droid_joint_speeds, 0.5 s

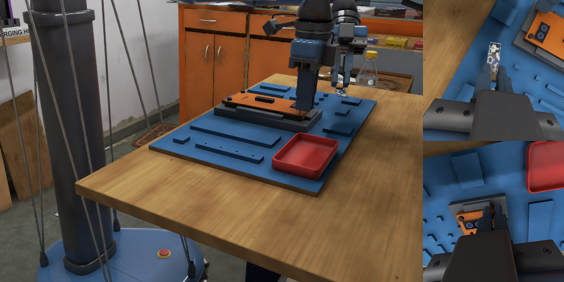R joints -21 28 65 0 -93 20, 567 -28 63, 0 0 -100, 1 -100 0, 7. L joints 6 19 74 35 -84 -78, 591 143 73, 19 -55 -81, -94 -33 0, 14. Torso joints 845. Base. Camera 771 -738 296, -45 79 -40, 86 50 2

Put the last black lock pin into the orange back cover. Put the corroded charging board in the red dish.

[0.00, 0.02, -0.12, 0.00, 0.09, 0.00, 1.00, 0.00, 0.01, -0.02, 0.00, 0.01, -0.01, 0.92, 0.000, 0.000, 0.000, 0.000]
